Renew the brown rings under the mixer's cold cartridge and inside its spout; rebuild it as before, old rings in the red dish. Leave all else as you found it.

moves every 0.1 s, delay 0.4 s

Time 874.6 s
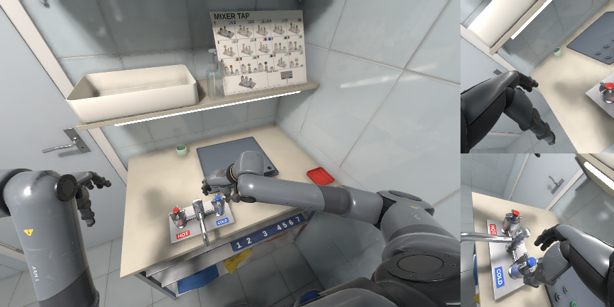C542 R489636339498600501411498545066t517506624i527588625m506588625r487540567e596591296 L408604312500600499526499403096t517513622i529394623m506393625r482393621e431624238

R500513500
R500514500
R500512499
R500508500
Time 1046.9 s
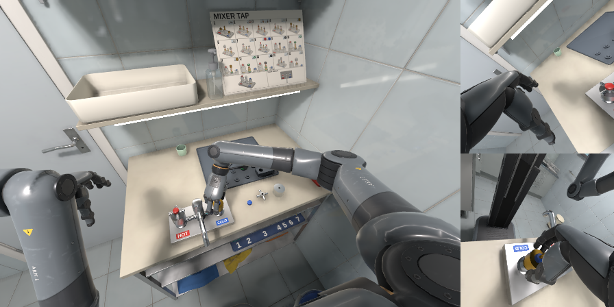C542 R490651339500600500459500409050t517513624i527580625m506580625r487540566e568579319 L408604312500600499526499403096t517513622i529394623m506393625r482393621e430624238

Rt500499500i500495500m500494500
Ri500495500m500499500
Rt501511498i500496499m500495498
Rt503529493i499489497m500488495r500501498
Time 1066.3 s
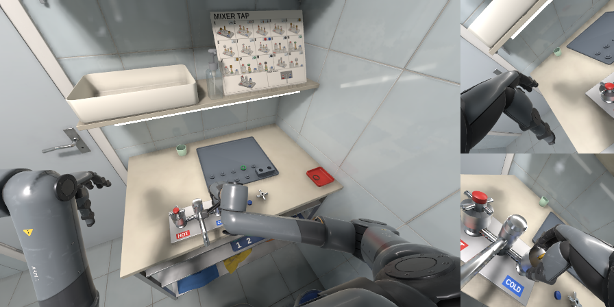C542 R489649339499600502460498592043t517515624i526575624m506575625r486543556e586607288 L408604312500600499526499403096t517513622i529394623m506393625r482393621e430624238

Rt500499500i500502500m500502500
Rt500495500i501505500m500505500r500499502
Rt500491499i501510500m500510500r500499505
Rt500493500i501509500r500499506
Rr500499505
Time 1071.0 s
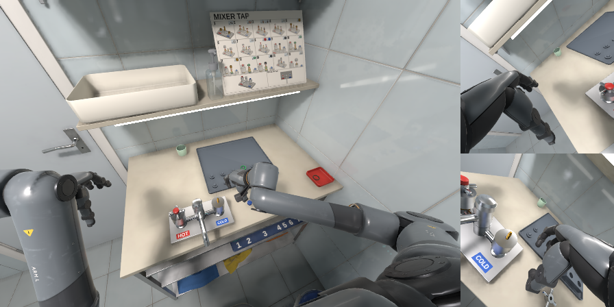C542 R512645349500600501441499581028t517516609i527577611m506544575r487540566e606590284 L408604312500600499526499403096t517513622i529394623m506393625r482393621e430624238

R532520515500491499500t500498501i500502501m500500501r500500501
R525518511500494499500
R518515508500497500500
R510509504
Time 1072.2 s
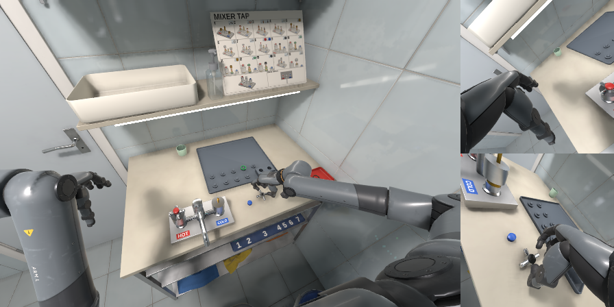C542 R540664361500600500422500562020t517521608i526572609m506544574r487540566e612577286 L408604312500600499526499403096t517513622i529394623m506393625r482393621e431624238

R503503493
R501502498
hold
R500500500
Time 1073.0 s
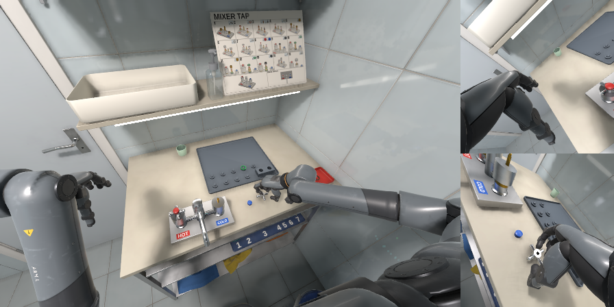C542 R543664356500600500422500562020t517521608i526572609m506544574r487540566e614575282 L408604312500600499526499403096t517513622i529394623m506393625r482393621e431624238

R500511501500500500500
R500509499
R502510498i500502502
R502511499i500503503
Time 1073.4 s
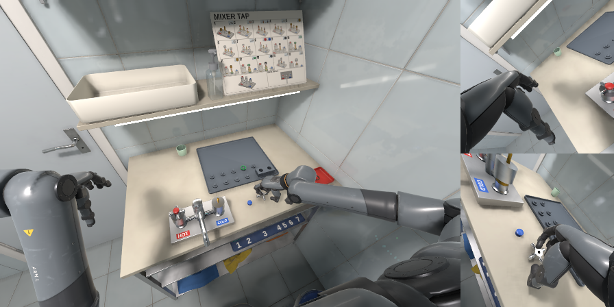C542 R543667356500600499421500561020t517521608i526572609m506544574r487540566e613577283 L408604312500600499526499403096t517513622i529394623m506393625r482393621e431624238

R502512498
R503511498i500505505
hold
Ri501507506
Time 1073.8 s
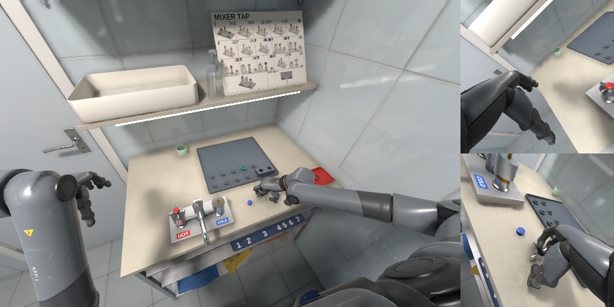C542 R542668357499600501421499562019t517521608i526569606m506544574r487540566e613578284 L408604313500600500526500403096t517513622i529394623m506393625r482393621e431624239

Ri501507507
Ri501508507
R503508498i501509507
R503504498i501510507
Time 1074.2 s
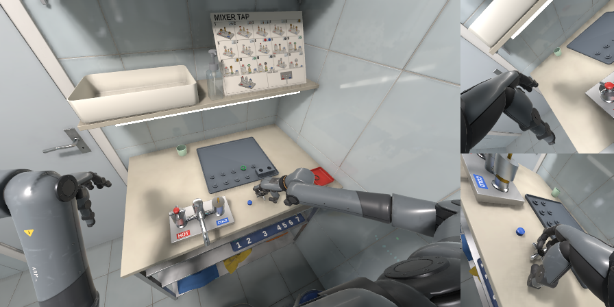C542 R542668358498600501421498561019t517521608i526569606m506544574r487540566e613579284 L408604313500600500526500403096t517513622i529394623m506393625r482393621e431624239

R502499498i501510507
R501495499 L500500502
R498492503
R495491508
R492493512i500496497
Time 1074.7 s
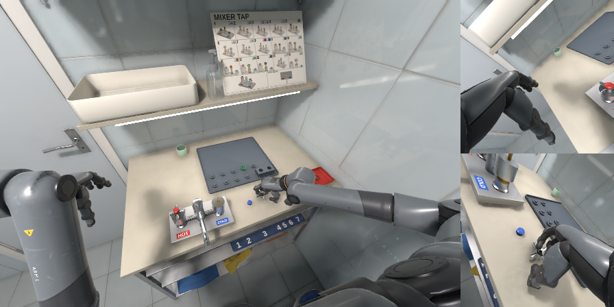C542 R543667357499600500421499562021t517521608i526572610m506544574r487540566e613577283 L408604312500600500526500403096t517513622i529394623m506393625r482393621e431624239

R491498513i500494495
R494500508i500494496
hold
R500500500
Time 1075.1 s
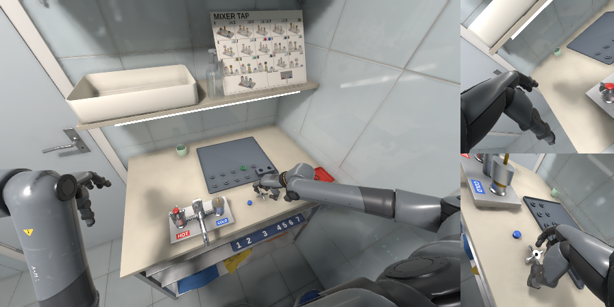C542 R541664359500600500421500562024t517521608i527578613m506544574r487540566e613576285 L408604312500600499526499403096t517513622i529394623m506393625r482393621e430624238

hold
R500501500
R500505500e499500502
R500510499
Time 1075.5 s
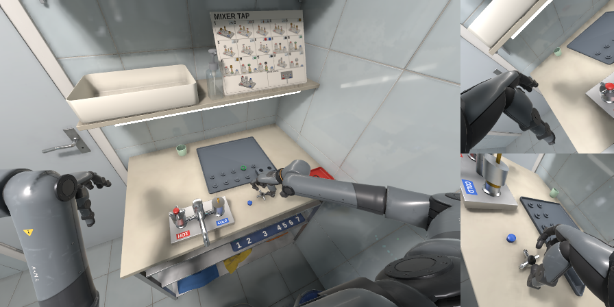C542 R539664361500600499421500562021t517521608i526572609m506544574r487540566e611578286 L408604312500600499526499403096t517513622i529394623m506393625r482393621e430624238

R500511500
R500511500
R499509500
R500508500
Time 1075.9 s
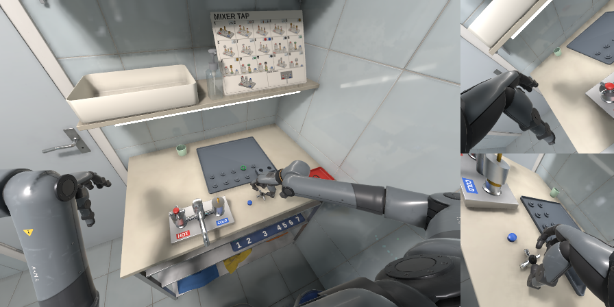C542 R539666361500600500421500562021t517521608i526572609m506544574r487540566e611578287 L408604312500600499526499403096t517513622i529394623m506393625r482393621e431624238

R500506500
R500503500
R500501500
hold
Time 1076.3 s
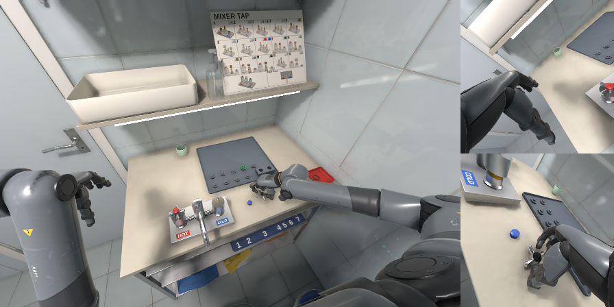C542 R539670361500600499421500562021t517521608i526572609m506544574r487540566e609581287 L408604312500600499526499403096t517513622i529394623m506393625r482393621e430624238

hold
Ri500497500
Rt500503500i500494500
hold
Rt500504500i500494500
Ri500494500
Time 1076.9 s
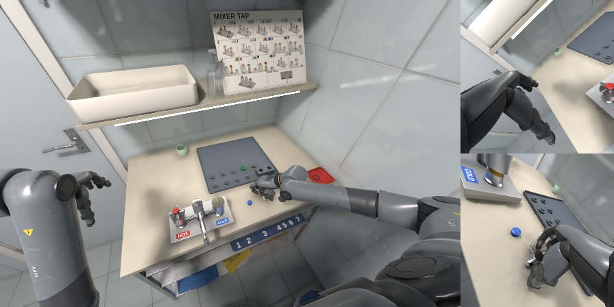C542 R539671361500600500421500562020t517521608i526572609m506544574r487540566e609582287 L408604312500600499526499403096t517513622i529394623m506393625r482393621e430624238

Rt500503500i500494500
Rt500503499i500494499
Rt500503499i500497499
Rt500502499i500497498
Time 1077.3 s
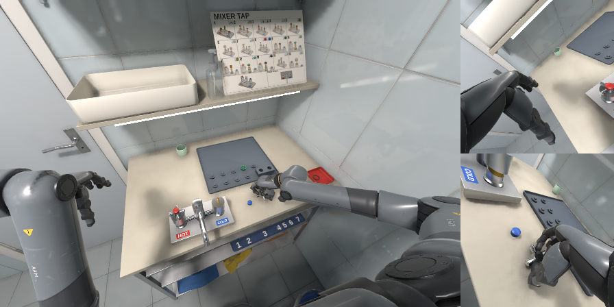C542 R539671361500600500421500562012t518525608i525564609m506544574r487540566e609582287 L408604312500600499526499403096t517513622i529394623m506393625r482393621e430624238

Rt501506498i500494497m500500497r500500497
Rt501508497i499491495
R500497500m500500497r500500497
R500494500t501509497i499489495m500500497r500500497
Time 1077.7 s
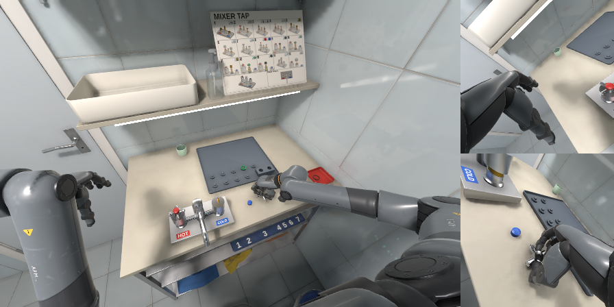C542 R539671361500600500421500562009t517527608i525561609m506544574r487540566e609581287 L408604312500600499526499403096t517513622i529394623m506393625r482393621e430624238

R500491500m500500497r500500497
R499489499m500500497r500500497
R496483498500501500500m500500497r500500497
R493477496500502500500
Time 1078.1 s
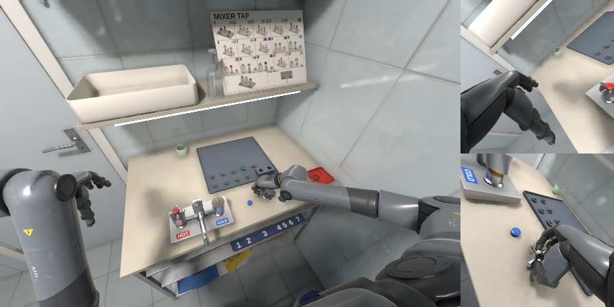C542 R539670361500600500421500562007t516528607i525560609m506544571r487541563e609581287 L408604312500600499526499403096t517513622i529394623m506393625r482393621e430624238

R487469493500504500500t503509496i499489494m500500497r500501498
R483464491500507500500
R479460490500510500500
R477458489500511500500m500501498r500501499
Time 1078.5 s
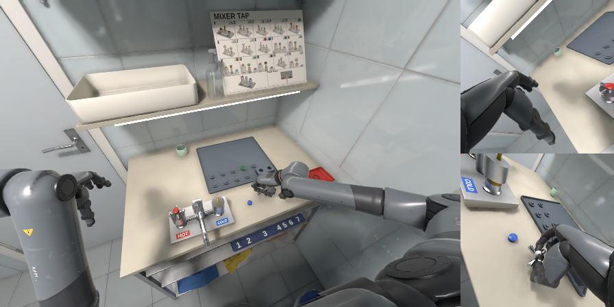C542 R538662361500600500422500563007t516528608i525560609m506544567r487541559e611578286 L408604312500600499526499403096t517513622i529394623m506393625r482393621e430624238

R475459488500511500500
R472463487500511500500
R465473484500511500500
R459485482499511500500
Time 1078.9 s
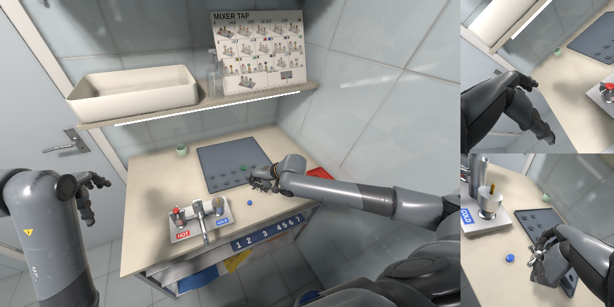C542 R529645357500600500431500573007t516529607i525560609m506544564r487542558e613576284 L408604312500600499526499403096t517513622i529394623m506393625r482393621e430624238

R456495480499511500500
R456500480500511500500
R460503481500510500500
R464504484500508500500
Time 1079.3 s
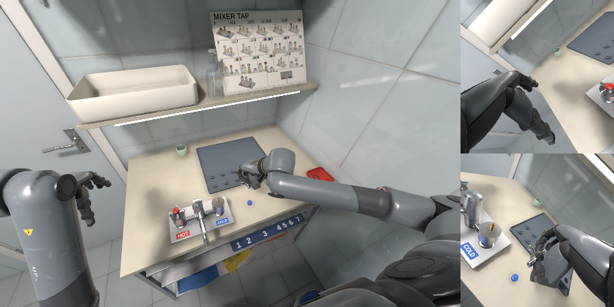C542 R514634350500600500445500583007t516529607i525560609m506545563r486542557e608583288 L408604312500600499526499403096t517513622i529394623m506393625r482393621e430624238

R471506487
R479507490500502500500e481510507
R489505494
hold
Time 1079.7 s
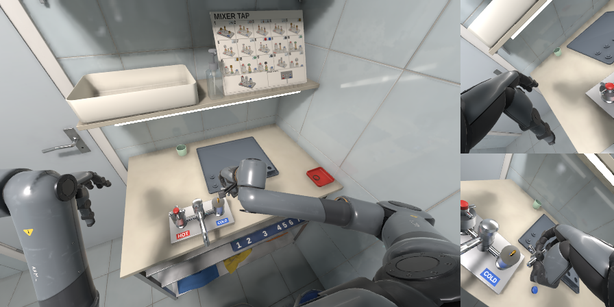C542 R496634342500600500458500591007t516529607i525560609m506545563r486542557e593597293 L408604312500600499526499403096t517513622i529394623m506393625r482393621e431624238

Rt504509497r500501499
hold
R500500500
R499504500
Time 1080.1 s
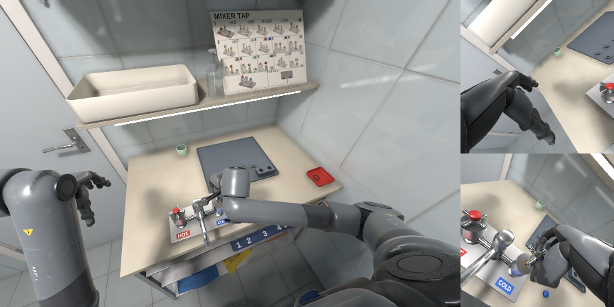C542 R490636339500600500460500592007t516529607i525560609m506545563r486542557e588600295 L408604312500600499526499403096t517513622i529394623m506393625r482393621e431624238

R499508500
R500508499
R501505500
R500503501
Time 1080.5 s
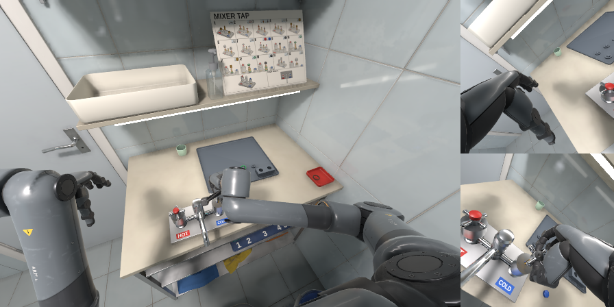C542 R490637340500600500460500592008t517528608i525560610m506545563r486543556e588600295 L408604312500600499526499403096t517513622i529394623m506393625r482393621e430624238

hold
hold
R499500499
R500501499
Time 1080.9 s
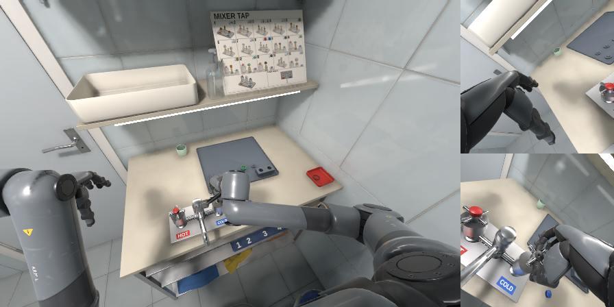C542 R490640340500600500460500592008t517528608i525560610m506545563r486543556e588601294 L408604312500600499526499403096t517513622i529394623m506393625r482393621e430624238

R501501499
R501501499
R501501499
R501502500
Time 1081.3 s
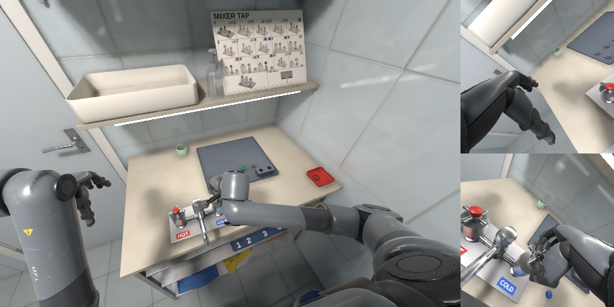C542 R490640339500600500460500592008t517528608i525560610m506545563r486543556e587601294 L408604312500600499526499403096t517513622i529394623m506393625r482393621e430624238

R500502500
R500502500
hold
hold
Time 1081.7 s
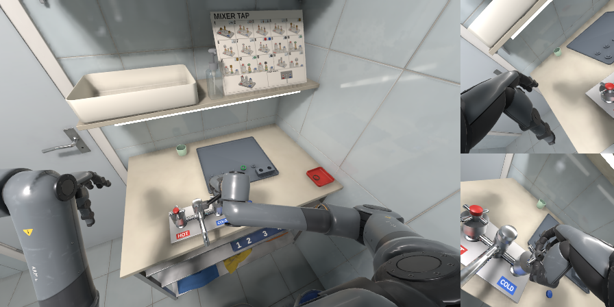C542 R490641339500600500460500592008t517528608i525560610m506545563r486543556e588601294 L408604312500600499526499403096t517513622i529394623m506393625r482393621e431624238

hold
hold
R500500501
R499500501
R499500499
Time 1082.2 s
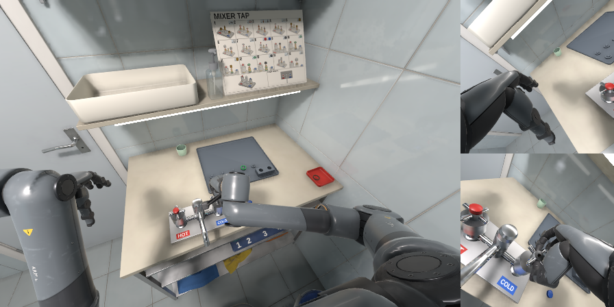C542 R490641339500600500460500592008t517528608i525560610m506545563r486543556e588601294 L408604312500600499526499403096t517513622i529394623m506393625r482393621e430624238

hold
hold
R501500499
hold
R501500500
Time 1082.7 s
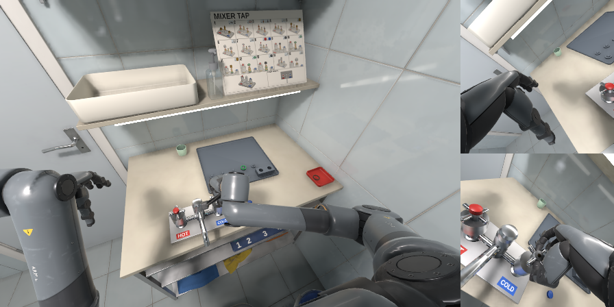C542 R490641339500600500460500592008t517528608i525560610m506545563r486543556e587601294 L408604312500600499526499403096t517513622i529394623m506393625r482393621e430624238

hold
R500500501
R499500501
R499500500
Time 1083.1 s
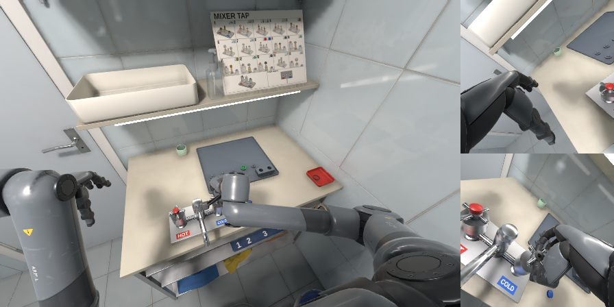C542 R490641339500600500460500592008t517528608i525560610m506545563r486543556e588601294 L408604312500600499526499403096t517513622i529394623m506393625r482393621e430624238

R499501499
hold
R501501498
hold
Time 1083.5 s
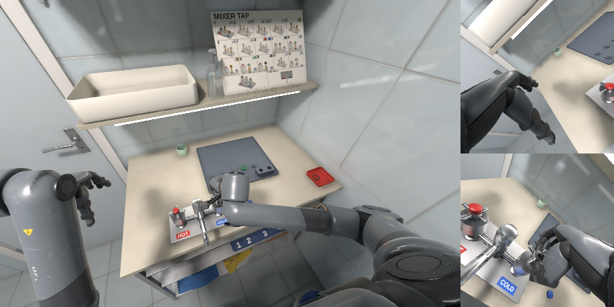C542 R490642340500600500460500592008t517528608i525560610m506545563r486543556e587601294 L408604312500600499526499403096t517513622i529394623m506393625r482393621e430624238

R502501499
hold
R501502500
hold
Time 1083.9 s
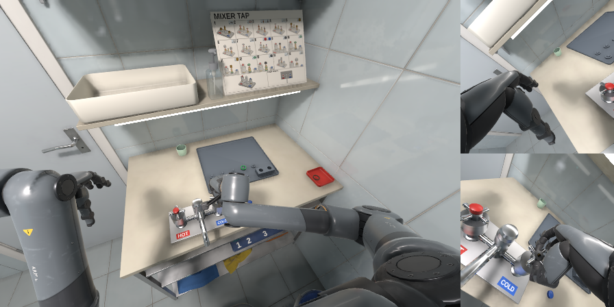C542 R490642339500600500460500592008t517528608i525560610m506545563r486543556e588602293 L408604312500600499526499403096t517513622i529394623m506393625r482393621e431624238

R501503499
hold
hold
R501500500
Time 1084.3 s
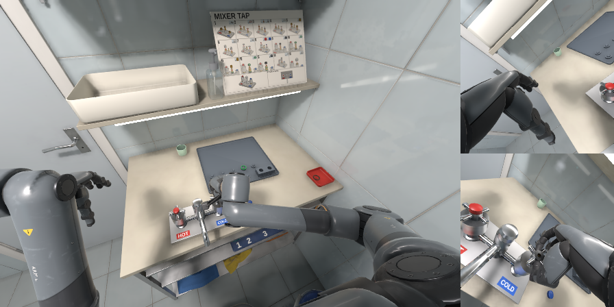C542 R490642340500600500460500592008t517528608i525560609m506545563r486543556e588602294 L408604312500600499526499403096t517513622i529394623m506393625r482393621e431624239

R501498500
hold
Rt504509497i499488493
hold
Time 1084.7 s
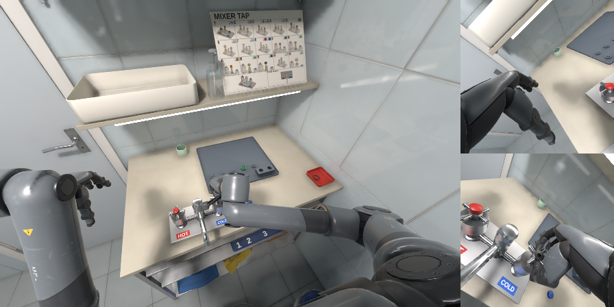C542 R490642340500600500460500592008t517528608i525560609m506545563r486543556e588602294 L408604312500600499526499403096t517513622i529394623m506393625r482393621e431624238

R499500500
hold
hold
R499500499
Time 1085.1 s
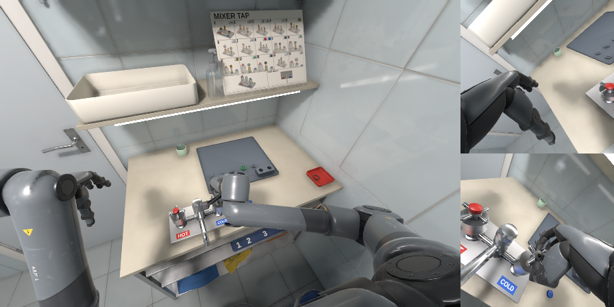C542 R490641339500600500460500592008t518528608i525560610m506545563r486543556e588602294 L408603312500600499526499403096t517513622i529394623m506393625r482393621e430624238

R500500498
hold
R501501499
hold
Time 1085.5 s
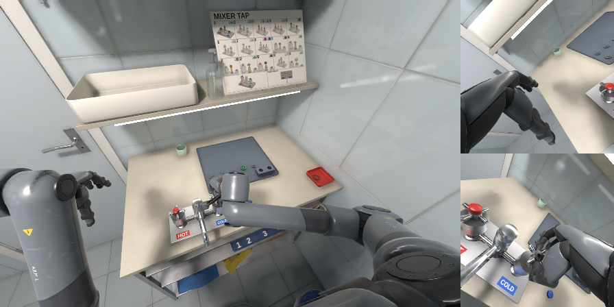C542 R490642339500600500460500592008t518528608i525560610m506545563r486543556e587602294 L408604312500600499526499403096t517513622i529394623m506393625r482393621e430624238

R501501500
hold
R500501501
R499501500
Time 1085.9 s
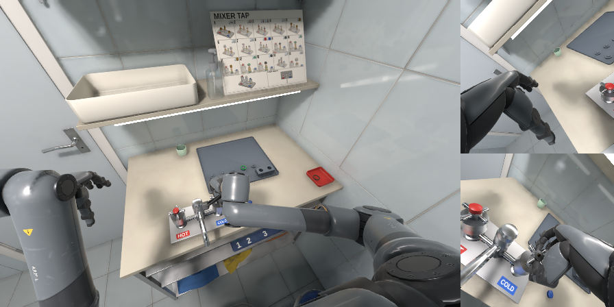C542 R490642339500600500460500592008t518528608i525560609m506545563r486543556e588602293 L408604312500600499526499403096t517513622i529394623m506393625r482393621e430624238

hold
R499502499
hold
R500502499
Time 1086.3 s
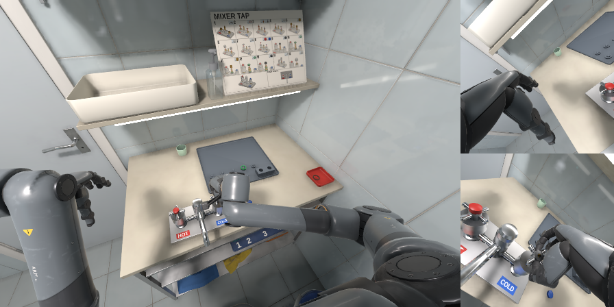C542 R490642340500600500460500592008t518528608i525560609m506545563r486543556e587602294 L408604312500600499526499403096t517513622i529394623m506393625r482393621e430624239

R500503499
hold
R500504499
hold
hold
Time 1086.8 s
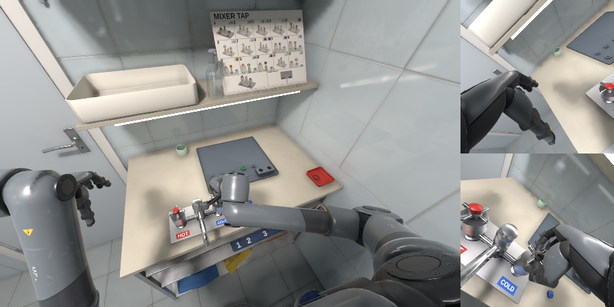C542 R490642340499600500460500592008t518528608i525560609m506545563r486543556e587602293 L408604312500600499526499403096t517513622i529394623m506393625r482393621e430624238

R501500500
R501498500
R501498500
hold
R500499501
R500500501
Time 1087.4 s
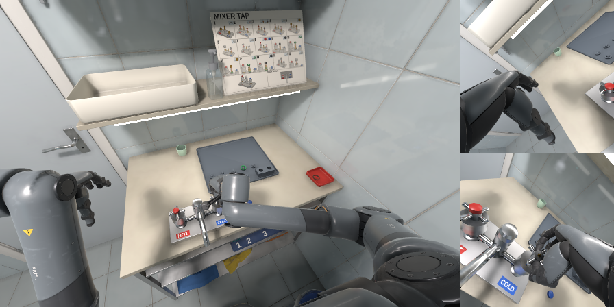C542 R490642339500600500460500592008t518528608i525560609m506545563r486543556e588602293 L408604312500600499526499403096t517513622i529394623m506393625r482393621e430624238

R499500500
hold
R500500499
hold
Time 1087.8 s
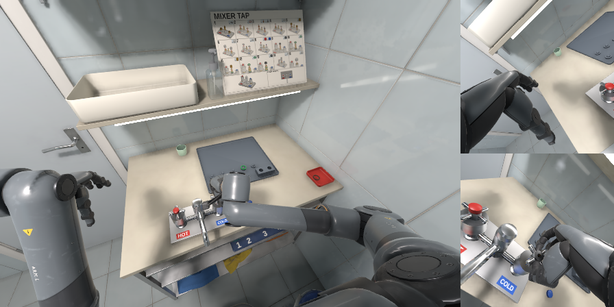C542 R490641340500600500460500592008t518528608i525560609m506545563r486543556e588602293 L408603312500600499526499403096t517513622i529394623m506393625r482393621e430624238

R501500499
R501501499
R501501500
hold
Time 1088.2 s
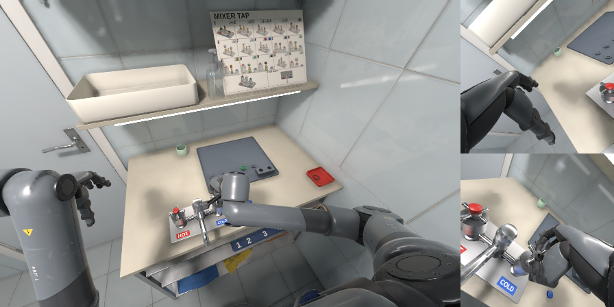C542 R490642339500600500460500592008t518528608i525560609m506545563r486543556e588602293 L408604312500600499526499403096t517513622i529394623m506393625r482393621e430624238

R501501501
R500501501
hold
R499501500
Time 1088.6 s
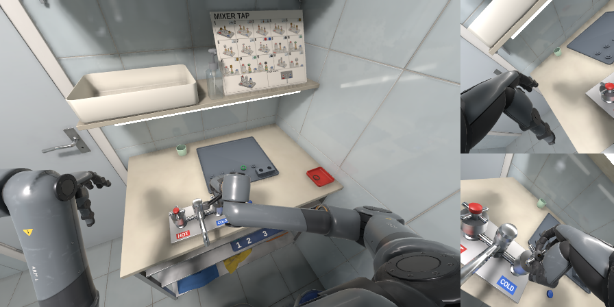C542 R491642340500600500460500592008t518528608i525560609m506545563r486543556e588602293 L408604312500600499526499403096t517513622i529394623m506393625r482393621e431624238

R499502499
Rt501509496
R500502499
R501503500
R501503500
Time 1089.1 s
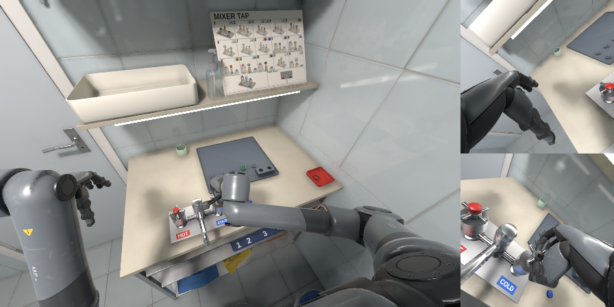C542 R490642340500600500460500592008t518528608i525560609m506545563r486543556e588602293 L408604312500600499526499403096t517513622i529394623m506393625r482393621e430624238

R501503500
hold
hold
R499500499
